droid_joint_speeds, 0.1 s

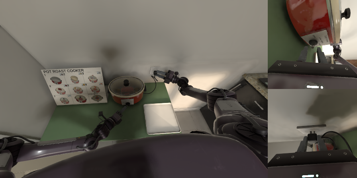R joints 47 48 -95 40 56 51 11, 633 -333 150, 65 76 0, 1 -1 -100, 31. L joints 41 46 -113 108 42 -13 112, 406 1 69, 68 -67 -31, -7 -48 87, 30. Torso joints 854. Base. Head -12 54. Camera 127 -16 695, 57 -12 -81, -21 -98 0

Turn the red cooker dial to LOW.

[-0.02, -0.13, 0.14, -0.21, -0.06, 0.13, 0.02, 0.88, 0.00, 0.00, 0.00, 0.00, 0.00, 0.00, 0.00, 0.73, 0.000, 0.000, 0.000, 0.00, 0.00, 0.00]
